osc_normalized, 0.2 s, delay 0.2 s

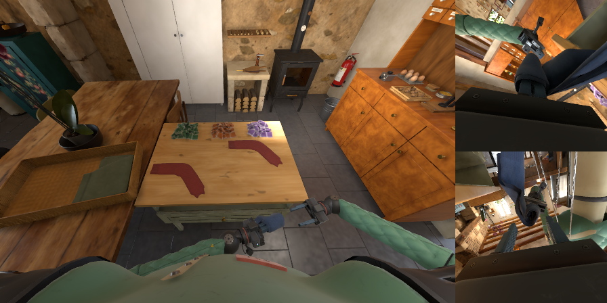R 366 -330 848, -28 96 0, -96 -28 0, 59. L 329 -204 870, 35 -94 0, 83 31 -47, 4. Base. Head 0 50. Camera 132 -5 1609, 64 0 -77, 0 -100 0

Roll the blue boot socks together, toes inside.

[0.000, 0.000, 0.000, 0.000, 0.000, 0.000, -0.08, 0.000, 0.000, 0.000, 0.000, 0.000, 0.000, 1.00, 0.000, 0.000, 0.000, 0.000, 0.000]
